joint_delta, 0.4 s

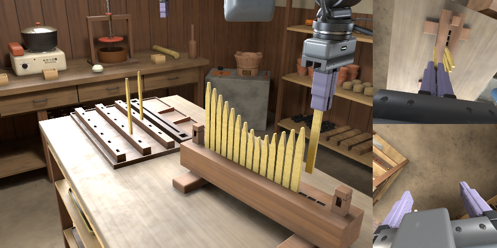R joints -20 121 19 116 -73 24 130, 397 -431 1193, 0 0 -100, 0 -100 0, 94. L joints 33 129 -102 68 -38 50 5, -87 834 1151, 1 0 -100, 72 69 0, 6. Torso joints 692. Base. Camera 114 1488 1376, 8 -92 -39, -100 -9 -1

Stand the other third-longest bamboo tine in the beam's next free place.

L474409496363506558510494 B500500500
